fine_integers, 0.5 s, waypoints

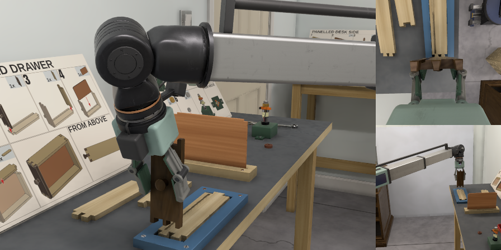R 784 545 103, 0 -40 -92, -100 0 0, 51. Camera 449 1099 354, 45 -86 -23, -88 -47 0
78420,54480,10313,19988,-19935,4219,5099

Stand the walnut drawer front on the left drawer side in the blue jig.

78070,54289,9913,19586,-19506,4870,4118
